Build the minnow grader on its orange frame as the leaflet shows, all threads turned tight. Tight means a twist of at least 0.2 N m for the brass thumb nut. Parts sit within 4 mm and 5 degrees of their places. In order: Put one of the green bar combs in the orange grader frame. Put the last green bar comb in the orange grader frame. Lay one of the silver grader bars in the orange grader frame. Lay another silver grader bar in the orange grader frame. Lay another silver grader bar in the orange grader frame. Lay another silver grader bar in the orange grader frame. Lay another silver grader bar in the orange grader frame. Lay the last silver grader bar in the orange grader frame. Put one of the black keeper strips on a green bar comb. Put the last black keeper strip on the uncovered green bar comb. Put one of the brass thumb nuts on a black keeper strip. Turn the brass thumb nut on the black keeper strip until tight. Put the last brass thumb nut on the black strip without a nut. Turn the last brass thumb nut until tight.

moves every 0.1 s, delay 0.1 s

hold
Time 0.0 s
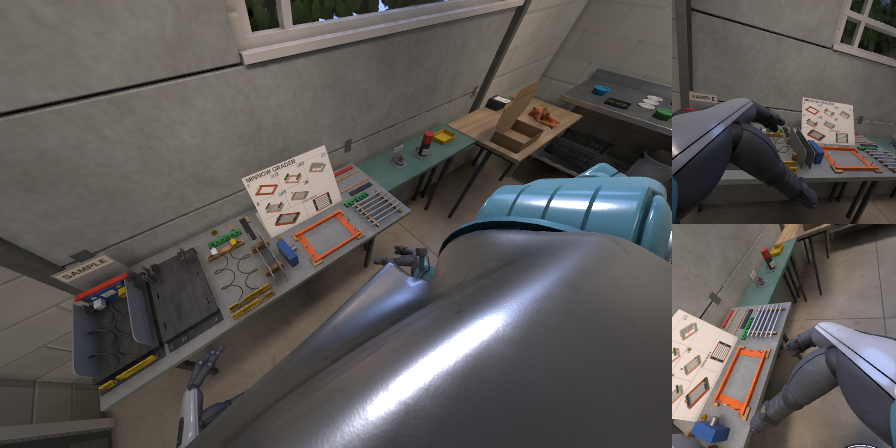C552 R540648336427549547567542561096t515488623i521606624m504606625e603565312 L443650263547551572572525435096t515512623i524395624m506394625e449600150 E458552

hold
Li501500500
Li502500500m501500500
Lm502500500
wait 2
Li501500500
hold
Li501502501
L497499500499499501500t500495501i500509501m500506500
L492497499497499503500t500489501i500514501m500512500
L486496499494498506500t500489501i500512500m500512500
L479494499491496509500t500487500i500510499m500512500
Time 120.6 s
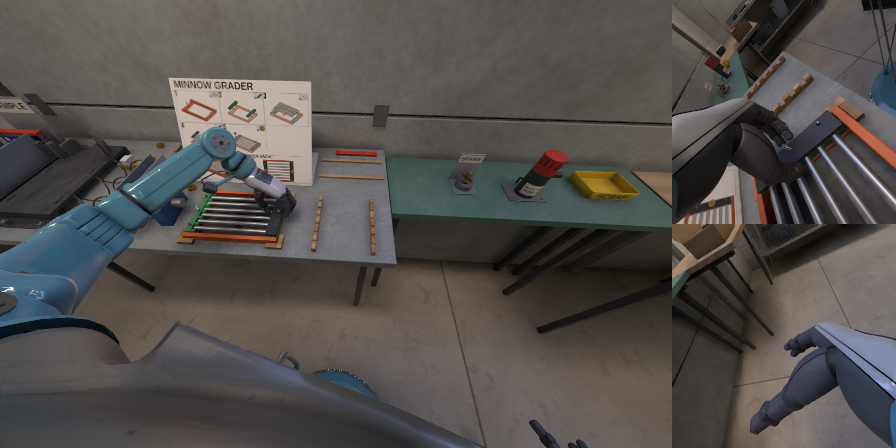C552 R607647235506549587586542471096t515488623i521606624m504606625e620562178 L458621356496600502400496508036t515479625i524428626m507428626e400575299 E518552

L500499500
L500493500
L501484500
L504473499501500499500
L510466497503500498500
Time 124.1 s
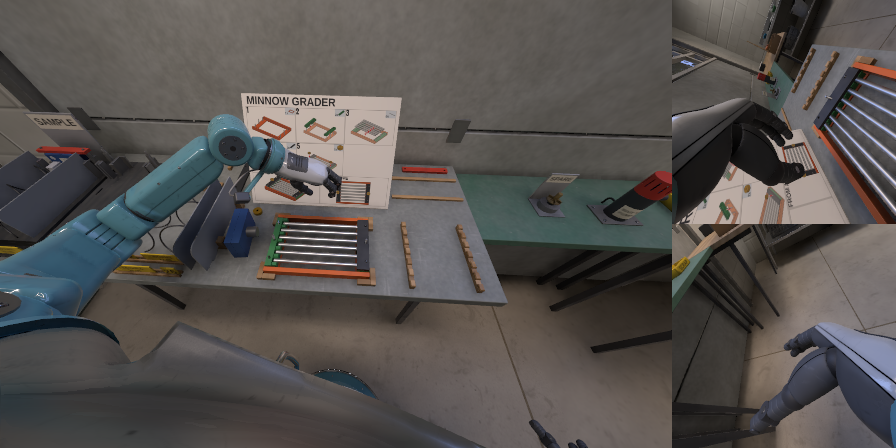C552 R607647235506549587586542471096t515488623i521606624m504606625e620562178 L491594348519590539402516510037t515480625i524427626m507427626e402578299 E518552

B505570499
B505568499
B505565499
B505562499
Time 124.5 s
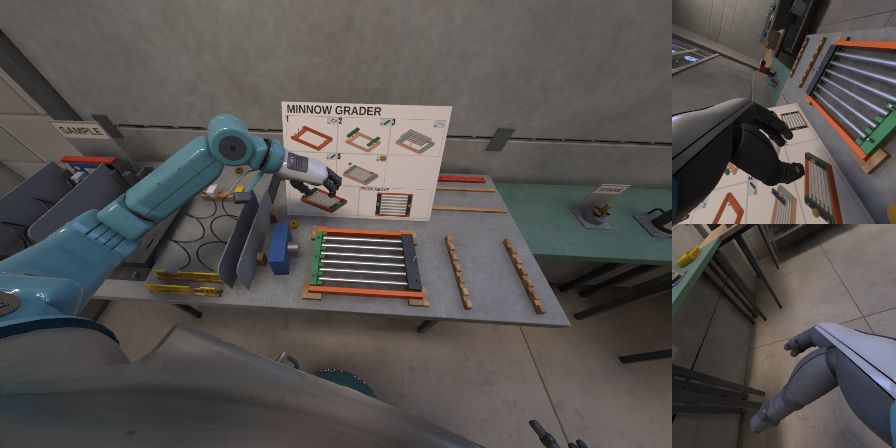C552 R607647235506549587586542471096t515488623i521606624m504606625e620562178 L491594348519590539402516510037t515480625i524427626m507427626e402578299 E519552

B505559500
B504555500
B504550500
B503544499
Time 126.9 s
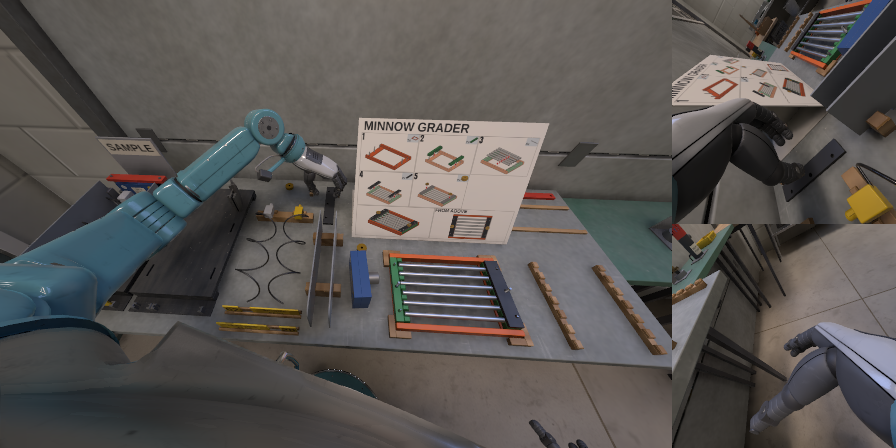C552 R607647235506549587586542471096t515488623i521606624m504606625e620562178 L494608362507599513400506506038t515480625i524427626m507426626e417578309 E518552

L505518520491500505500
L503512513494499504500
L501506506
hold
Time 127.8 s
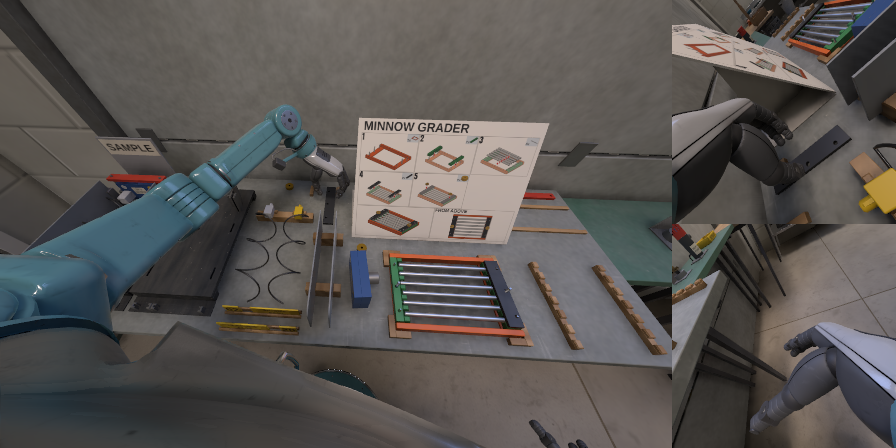C552 R607647235506549587586542471096t515488623i521606624m504606625e620562178 L495615369500600500400500506038t515480625i524427626m507426626e432573316 E518552

L500517501
L500522501
L500522501501500500500
L500518500
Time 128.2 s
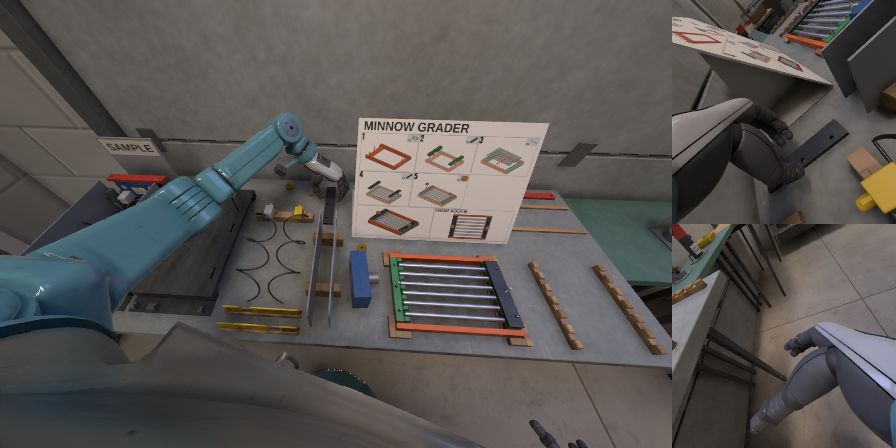C552 R607647235506549587586542471096t515488623i521606624m504606625e620562178 L495621370500600500400500506038t515480625i524427626m507426626e434575315 E518552

L500513500
hold
L500502500
Li499499500m499500500
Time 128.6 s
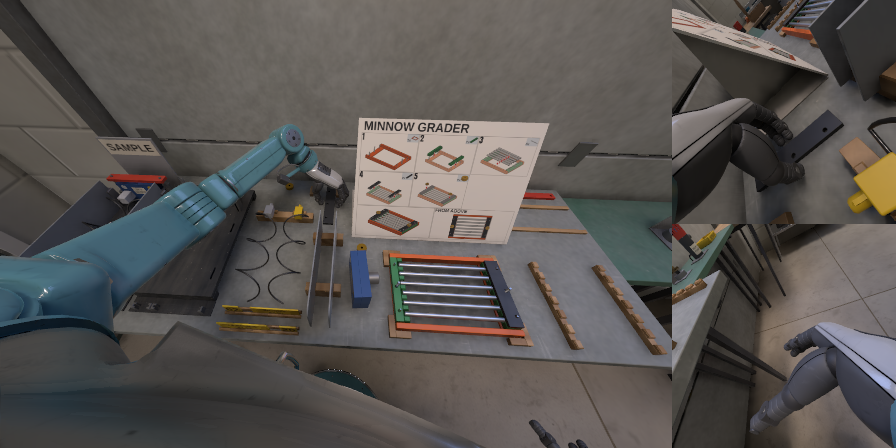C552 R607647235506549587586542471096t515488623i521606624m504606625e620562178 L495626370500600501400500506038t515480625i524428626m507427626e435577314 E518552

hold
Lt500497500i500504500m500503500
Lt500495500i500506500m500505500
Lm500505500
Lt500495500i500506500m500506500
Lt500495500i500506500m500506500
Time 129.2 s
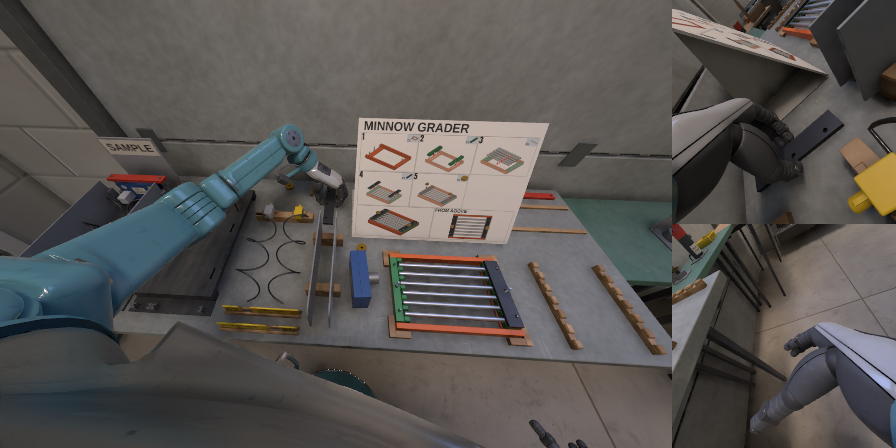C552 R607647235506549587586542471096t515488623i521606624m504606625e620562178 L495626370500600501400500506029t515476625i524432626m506431626e435577314 E518552

Lt499500500i500506500m500506500
Lt500497499i500502499m500501499
Lt500492498i499503498m500502498
Lt501490498i499502499
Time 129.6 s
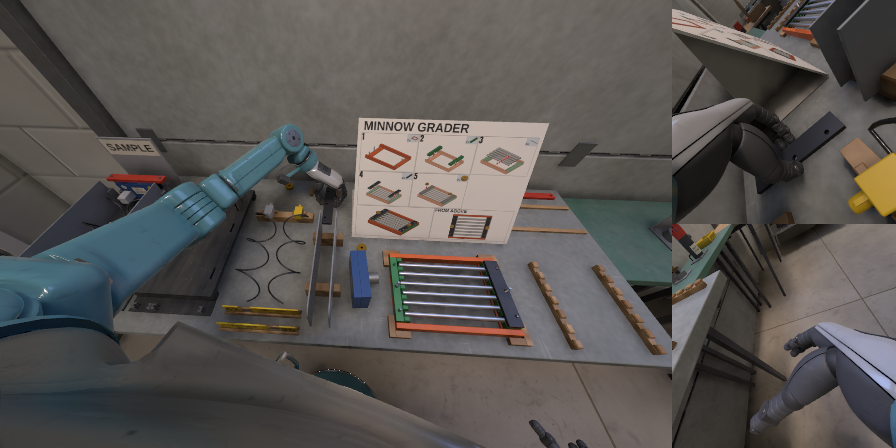C552 R606647235506549587586542471096t515488623i521606624m504606625e620562178 L495626370500600501400500506027t515477625i524435626m506434626e435577314 E518552

Li499503499m500503499
hold
hold
L501498500
L501494500
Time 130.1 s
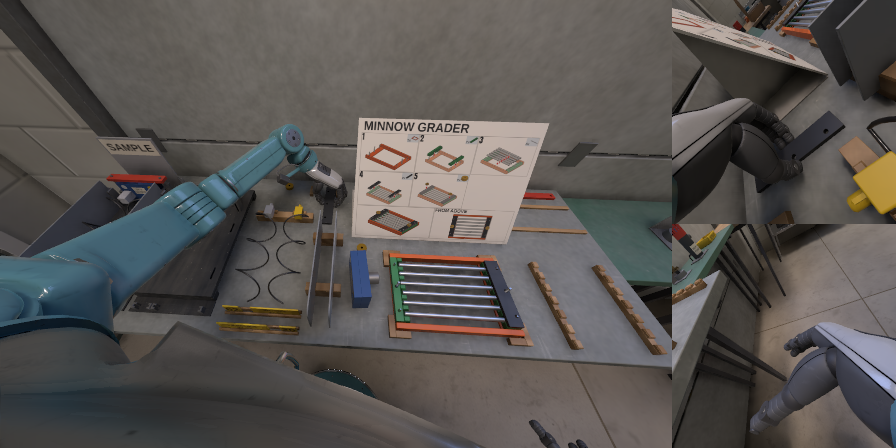C552 R607647235506549587586542471096t515488623i521606624m504606625e620562178 L495626370500600501400500506026t515475624i524434625m507434625e435577314 E518552

L500486500
L500478500
L500466500
L500456500
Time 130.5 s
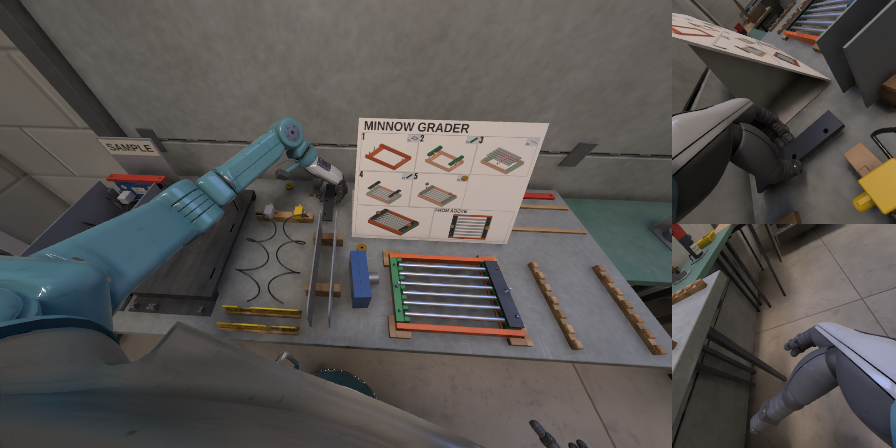C552 R607647235506549587586542471096t515488623i521606624m504606625e620562178 L495621370500600501400500506026t515475624i524434625m507434625e433575315 E518552

L500449500
L500445500
L500443500
L500443500
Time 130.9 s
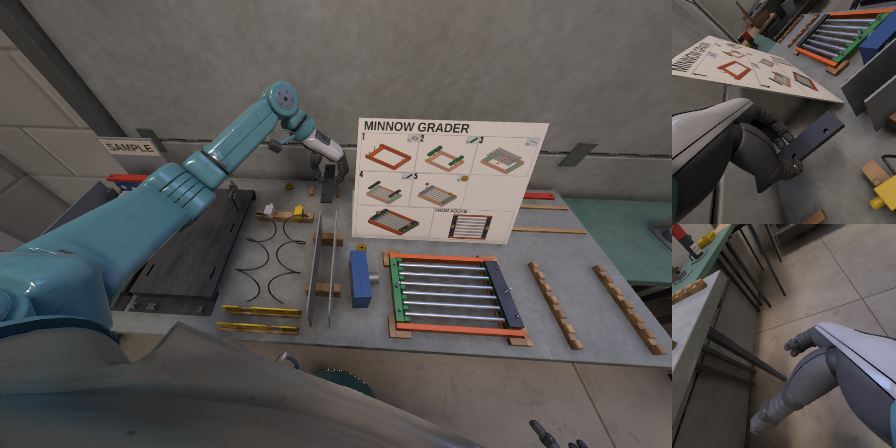C552 R607647235506549587586542471096t515488623i521606624m504606625e620562178 L495600370500600501400500506026t515475624i524434625m507434625e432568318 E518552

L500444500
L500444499
L501444498500500499500e504469509
L503445495
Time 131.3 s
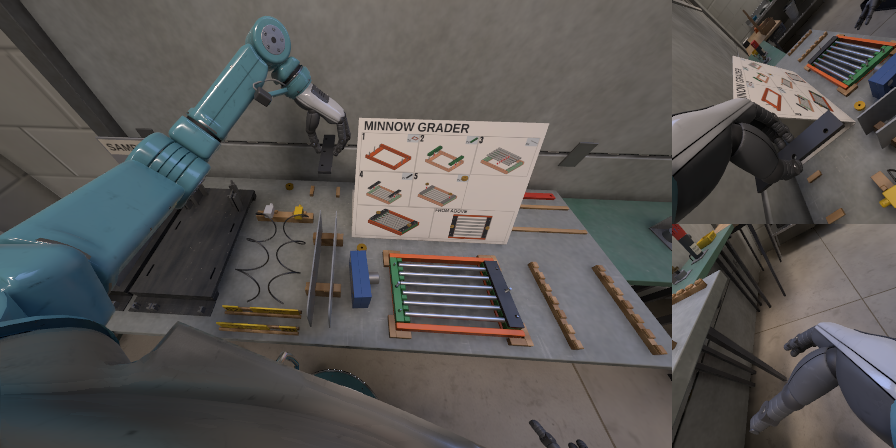C552 R607647235506549587586542471096t515488623i521606624m504606625e620562178 L495576369500600501400500506026t515475624i524434625m507434625e433557322 E518552

L509453484503500497500
L516462471507500494500
L522478461510499492500
L526492454510500491500
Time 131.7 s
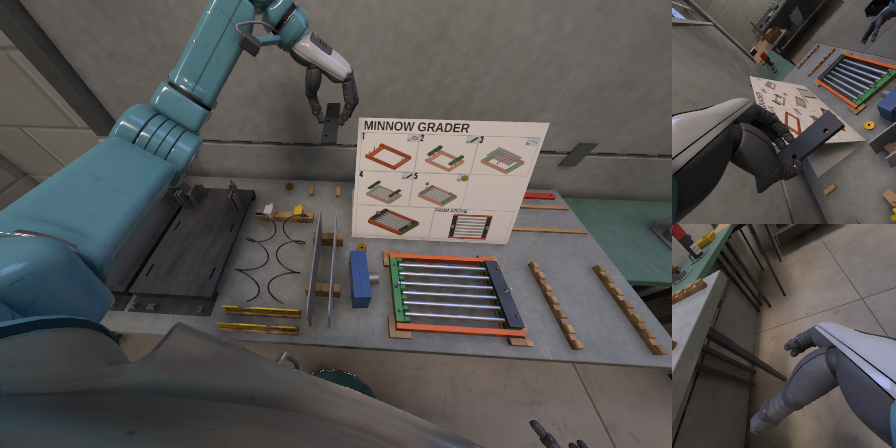C552 R606647235506549587586542471096t515488623i521606624m504606625e620562178 L499556363505600506400504506026t515475624i524434625m507434625e433550324 E518552

L528500451508500492500
L529501451506500494500
L530501451503501496500
L530501451
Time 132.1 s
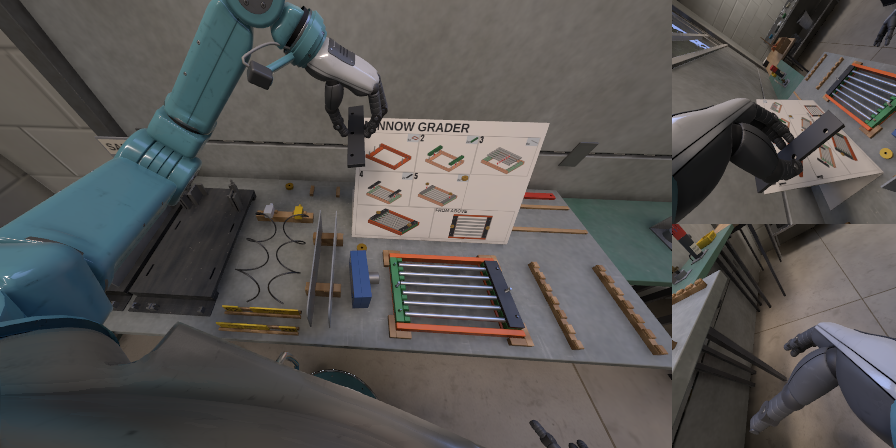C552 R607647235506549587586542471096t515488623i521606624m504606625e620562178 L511554343515597519401514506026t515475624i524434625m507434625e431558322 E518552

L530500452497500501500
L531500453495500504500
L531500454493500506500
L531502455491500507500
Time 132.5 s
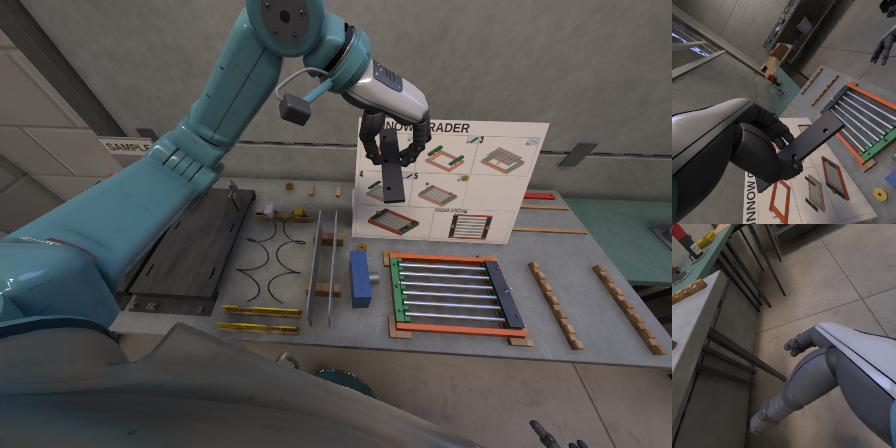C552 R607647235506549587586542471096t515488623i521606624m504606625e620562178 L524554323514598517401513506026t515475624i524434625m507434625e441558323 E518552

L528511458490500508500
L525524464490500508500e524497497
L516539477493500505500e506509496
L507550489496500502500e493524494
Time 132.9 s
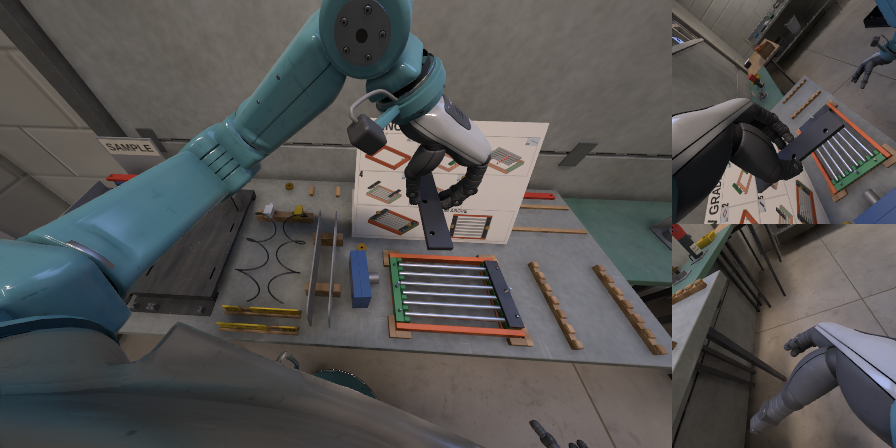C552 R606647235506549587586542471096t515488623i521606624m504606625e620562178 L535559305502600504400502505026t515475624i524434625m507434625e456555322 E518552

L502556497
L501556500
L500557500
L499556500
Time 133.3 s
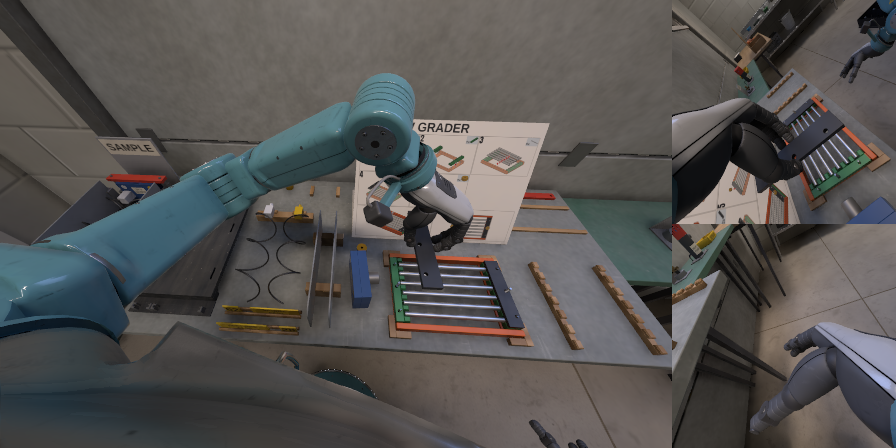C552 R607647235506549587586542471096t515488623i521606624m504606625e620562178 L538582302500600500400500505026t515475624i524434625m507434625e452567319 E518552

L499553501
L500549501
L500538500
L500525499
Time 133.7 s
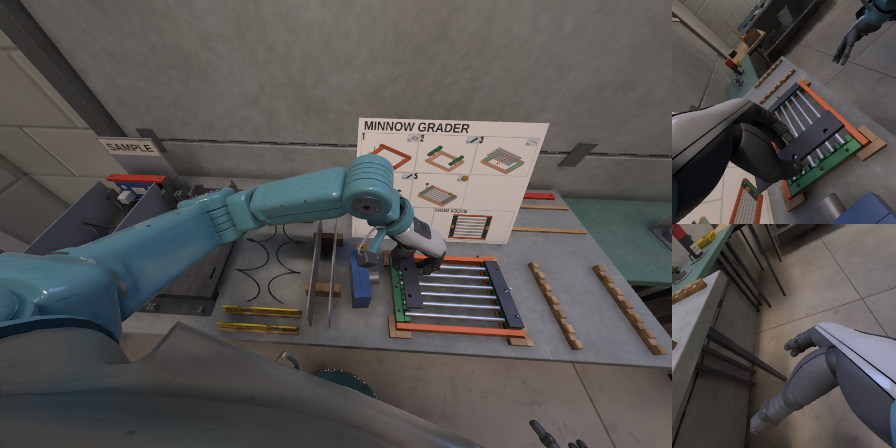C552 R607647235506549587586542471096t515488623i521606624m504606625e620562178 L538604302500600500400500505026t515475624i524434625m507434625e446579313 E518552

L500512500
hold
hold
hold
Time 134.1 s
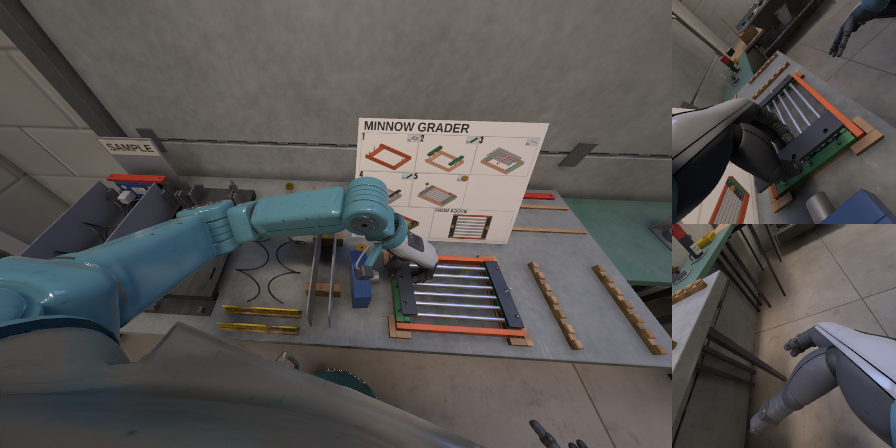C552 R607647235506549587586542471096t515488623i521606624m504606625e620562178 L538611302501600500400501505026t515475624i524434625m507434625e444582311 E518552

hold
L500505499501501501500
L500511498
L500512499
L499510500
L499506500
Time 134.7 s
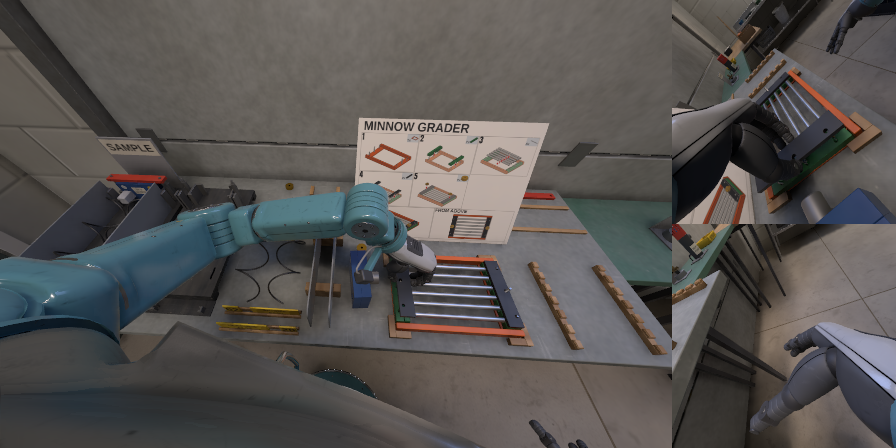C552 R606647235506549587586542471096t515488623i521606624m504606625e620562178 L538615301500600501400500506026t515475624i524434625m507434625e444583310 E518552

hold
hold
L500502500501499500500
L500504500
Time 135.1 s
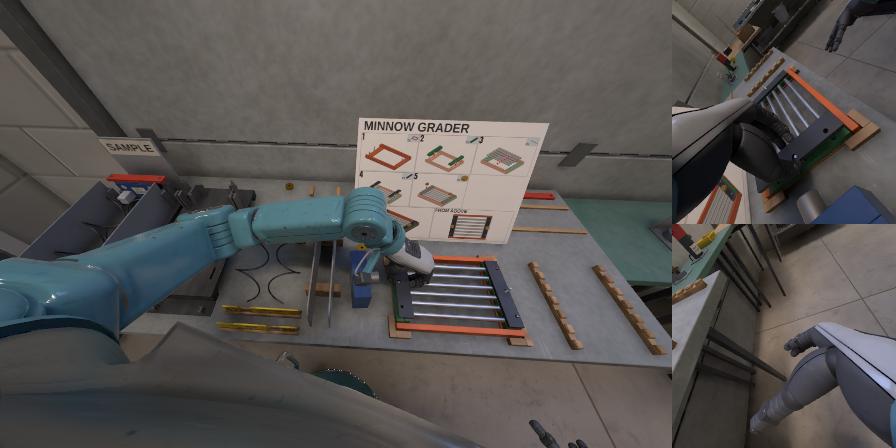C552 R606647235506549587586542471096t515488623i521606624m504606625e620562178 L537616301500600501400500506026t515475624i524434625m507434625e444584310 E518552

L500507499501499500500
L500509500
L500509500
L500508500
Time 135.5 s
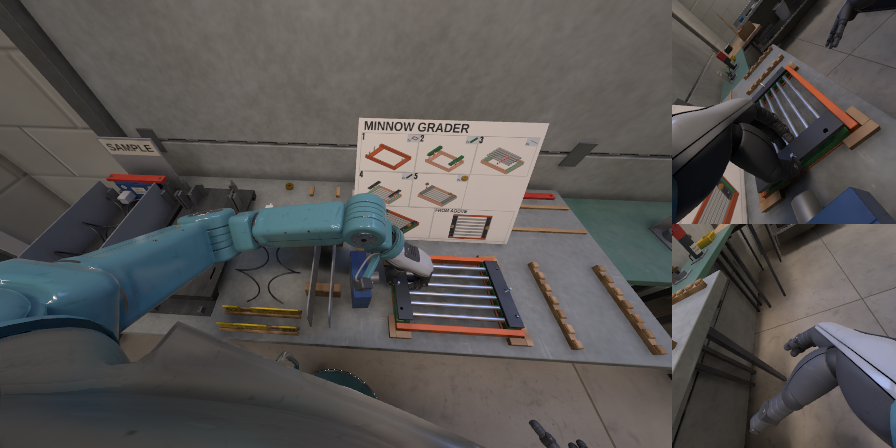C552 R607647235506549587586542471096t515488623i521606624m504606625e620562178 L537619301500600502400500504026t515475624i524434625m507434625e443585309 E518552

L500505500
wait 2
Lt500496499i500502500m500502499
Lt500501500i500501500m500501500
Li500499500m500499500
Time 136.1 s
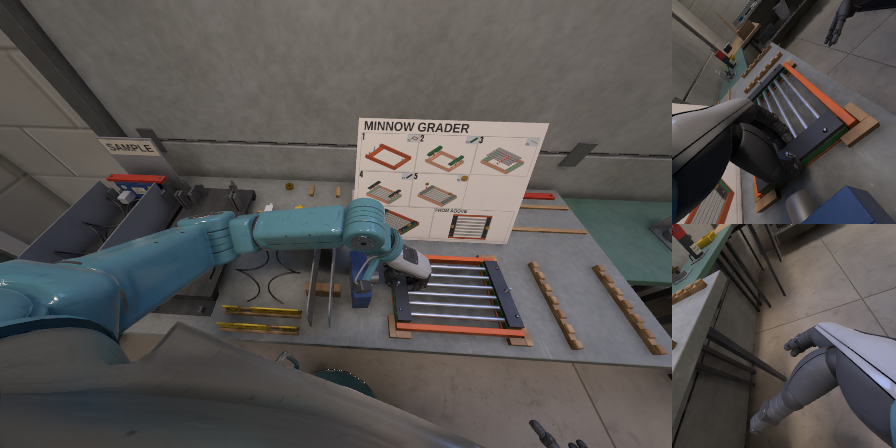C552 R607647235506549587586542471096t515488623i521606624m504606625e620562178 L537621301500600502400500504026t515475624i524434625m507434625e443586308 E518552

Lt500502500i500498500m500498500
Lt500502500i500497500m500497500
Lt500503500i500497500m500497500
Lt500503500i500495500m500495500
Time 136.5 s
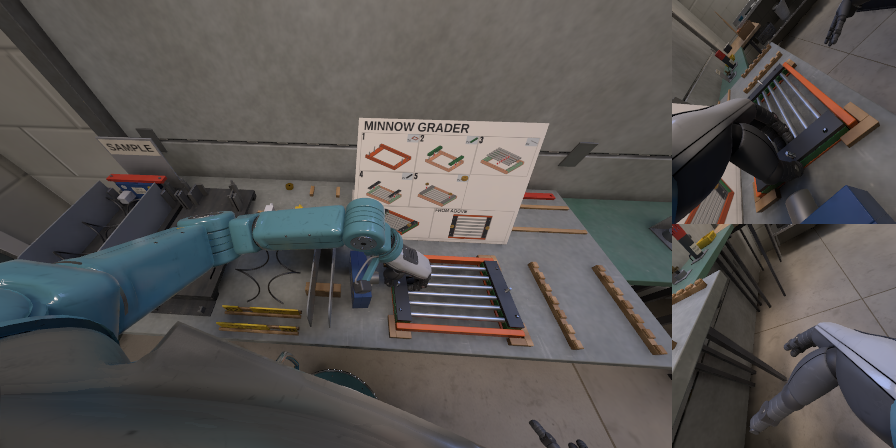C552 R607647235506549587586542471096t515488623i521606624m504606625e620562178 L537621301500600502400500504031t515478624i524432626m507431625e443586308 E518552

Lt500502500i500496500
hold
hold
L500496500
L500488500
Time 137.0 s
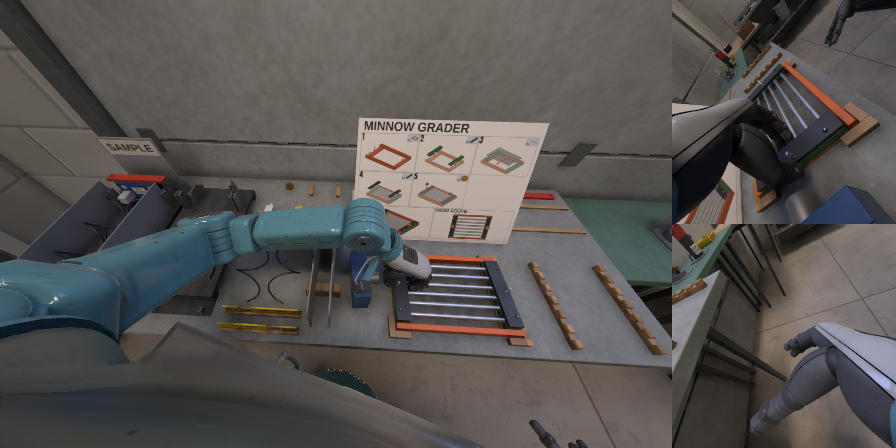C552 R607647235506549587586542471096t515488623i521606624m504606625e620562178 L537621301500600502400500504037t515480624i524427626m507427625e443586308 E518552

L499476501501500499500
L496465504502499497500
L489459510504498494500
L481460517506496489500
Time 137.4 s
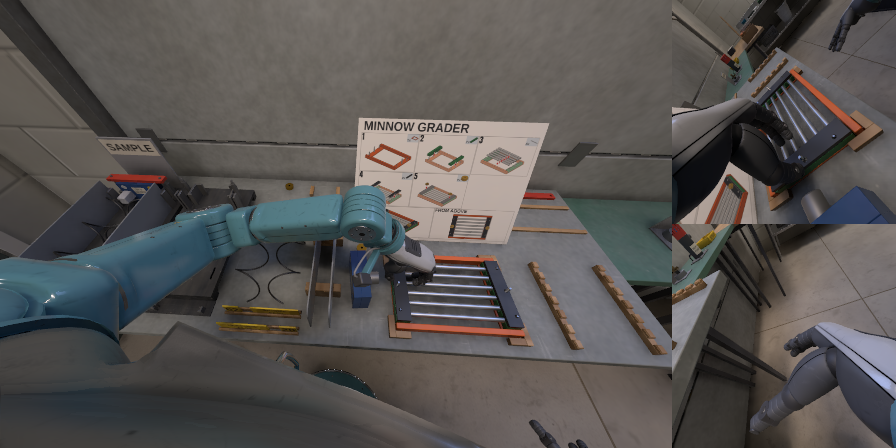C552 R606647235506549587586542471096t515488623i521606624m504606625e620562178 L537612302502600504400502504037t515480624i524427626m507427625e443583311 E518552

L474466525508494487500
L469473530509493488500
L466481534509493492500
L464490537507494495500t500499500
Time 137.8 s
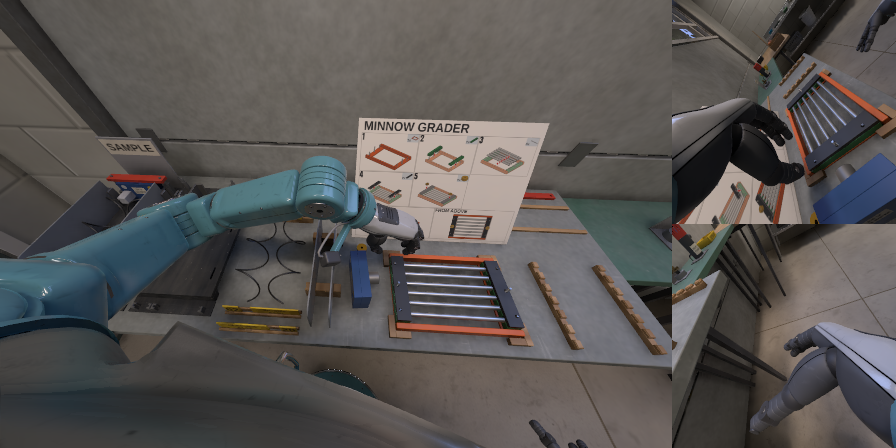C552 R607647235506549587586542471096t515488623i521606624m504606625e620562178 L527597312517597516402518497038t515480624i524427626m507427625e428579311 E518552

L464496539506494497500
L464500539506494499500
L464501539505494500500
L463500539503494500500
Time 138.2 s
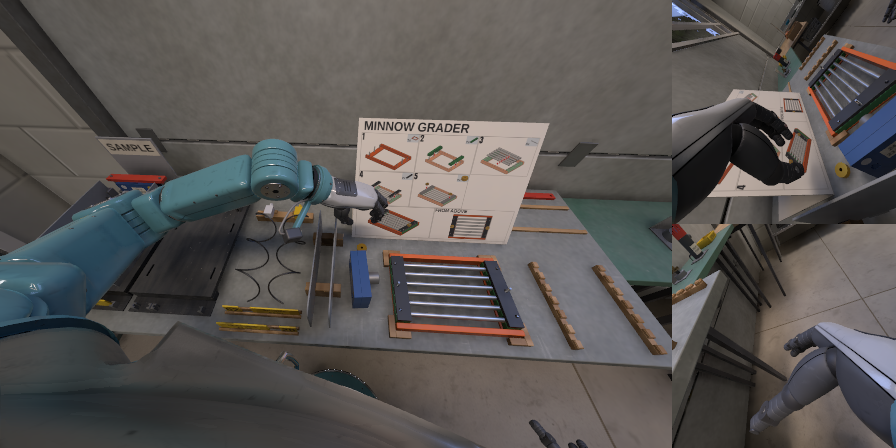C552 R607647235506549587586542471096t515488623i521606624m504606625e620562178 L512594329521594527403524490037t515479624i524427626m507427625e410574307 E518552

L463500539502494500500
L464500540502494501500
L464500540501494501500
L464500540500493502500
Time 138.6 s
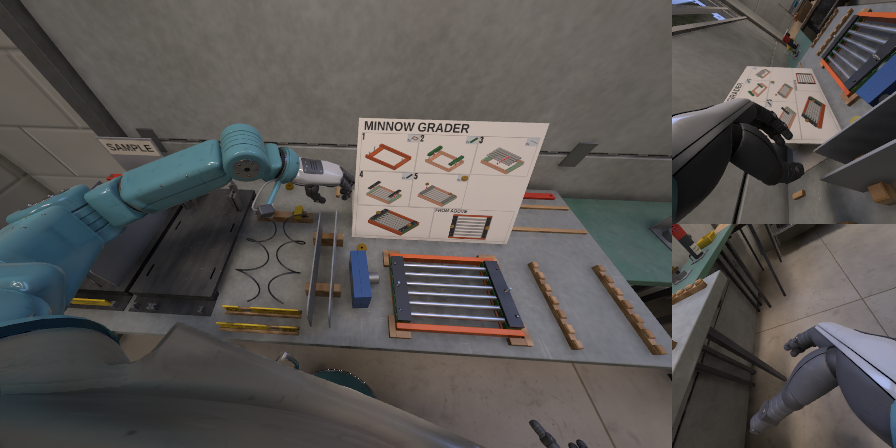C552 R607647235506549587586542471096t515488623i521606624m504606625e620562178 L496594346518593532404524483037t515479624i524427626m507427625e398568303 E518552

L464500540499493503500
L464499540498494503500
L464501540496494503500
L465505540495493504500
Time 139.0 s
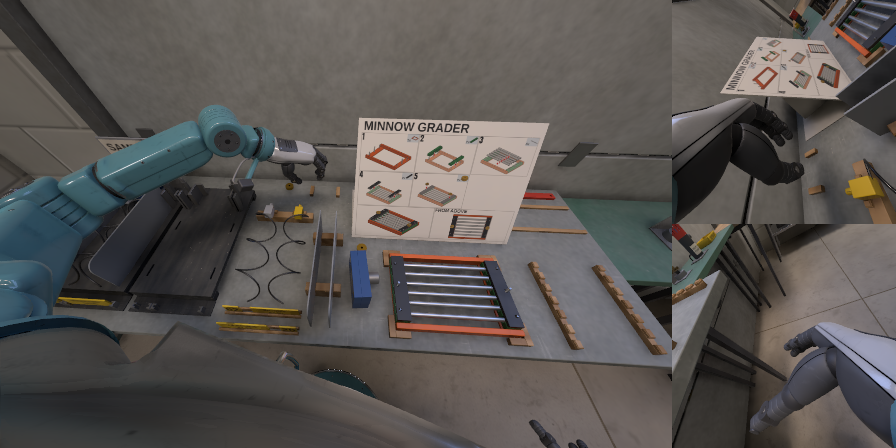C552 R607647235506549587586542471096t515488623i521606624m504606625e620562178 L481594363512594532406521474037t515479624i524427626m507427625e394563302 E518552

L467514538492493504500
L470524536488493504500
L475532531486494504500
L480536524485494503500
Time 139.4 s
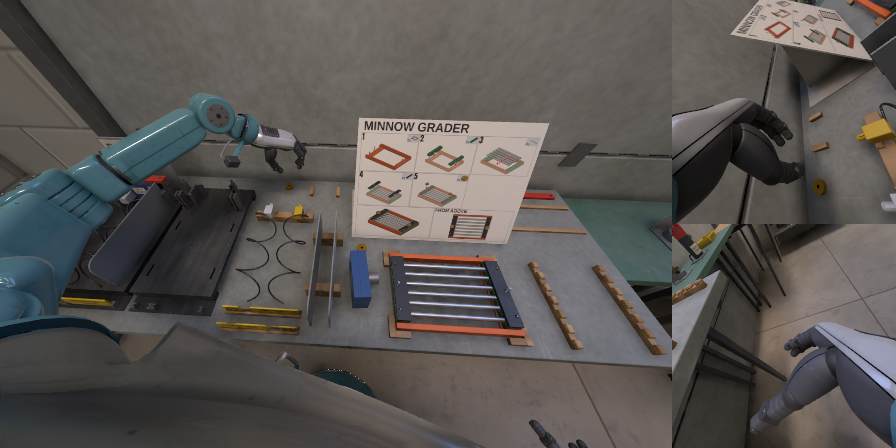C552 R607647235506549587586542471096t515488623i521606624m504606625e620562178 L466600379504598520408512463037t515479624i524427626m507427625e398562306 E518552

L485533518487495503500
L490524512491496502500
L494513507495497501500
L497506503
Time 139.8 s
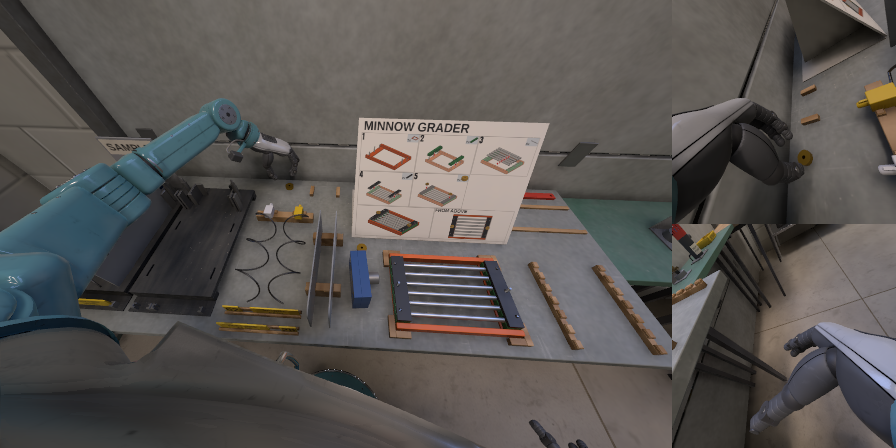C552 R606647235506549587586542471096t515488623i521606624m504606625e620562178 L460613386500600502410501456037t515479624i524427626m507427625e409565311 E518552

hold
L500500500500500501500
hold
hold
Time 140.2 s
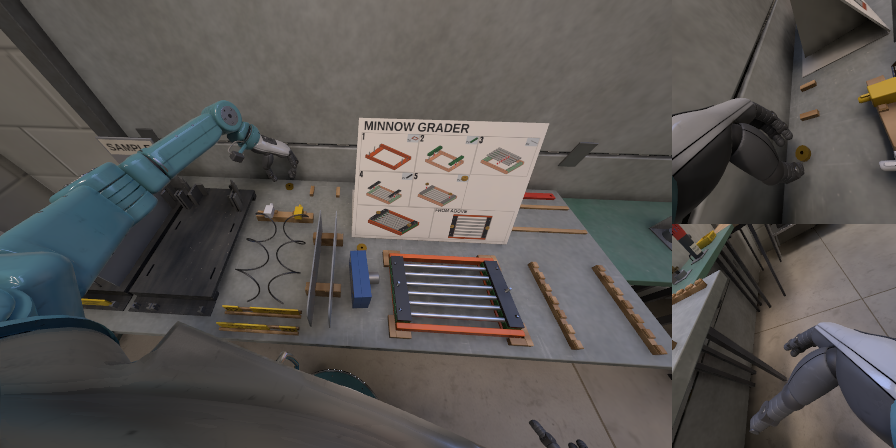C552 R607647235506549587586542471096t515488623i521606624m504606625e620562178 L459614387500600500411500454037t515479624i524427626m507427625e410565312 E518552

L504507502
L507515505
L508521505
L506522504e510505502
